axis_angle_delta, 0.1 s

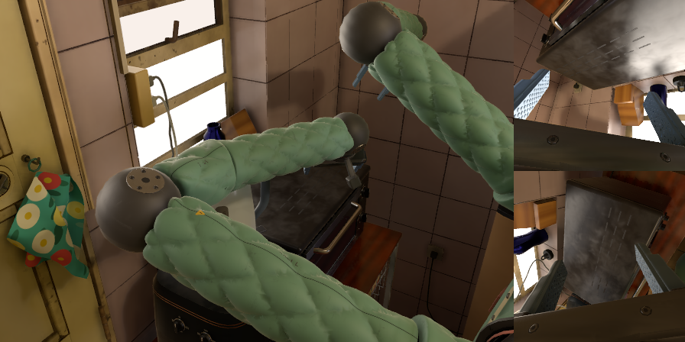R 708 -606 285, 43 23 -87, -73 -48 -49, 80. L 613 -226 213, 43 -48 -76, 75 66 1, 110. Camera 109 688 800, 55 -67 -50, -79 -62 -3

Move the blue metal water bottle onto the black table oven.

right position: 2.8 2.9 -0.5; rotation: -0.17 -0.38 0.91 9.6
left position: 0.8 -2.6 -0.3; rotation: -0.36 -0.87 -0.34 5.3
